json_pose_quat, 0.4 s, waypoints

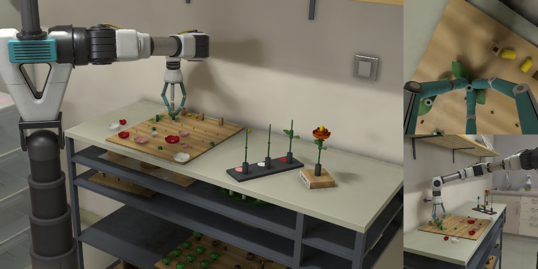R 558 -507 40, 0 0 -100, -70 -71 0, 7, tips 0 -11 199, 6 4 199, -9 6 199. Base. Camera -1778 -198 927, 91 -17 -39, -18 -98 1
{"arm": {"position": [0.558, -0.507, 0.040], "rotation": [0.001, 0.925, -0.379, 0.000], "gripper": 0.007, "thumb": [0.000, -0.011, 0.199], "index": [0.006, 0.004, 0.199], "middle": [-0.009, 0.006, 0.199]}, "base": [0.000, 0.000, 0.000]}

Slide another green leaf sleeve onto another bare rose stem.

{"arm": {"position": [0.558, -0.507, 0.046], "gripper": 0.000, "thumb": [0.000, 0.000, 0.195], "index": [-0.006, -0.004, 0.193], "middle": [0.005, -0.003, 0.194]}}
